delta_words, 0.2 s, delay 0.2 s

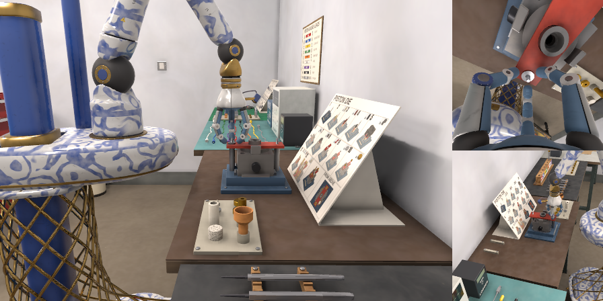R 16 195 956, 1 100 -2, -2 -2 -100, 34, tips 0 -25 146, 22 13 147, -22 13 147. Base. Camera 337, 0 24 97, 100 1 0

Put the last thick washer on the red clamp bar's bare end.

R left 3 up 36 near 19 cw 2 tipleft 1 close 2t500500501i500499500m501500500 B500500500
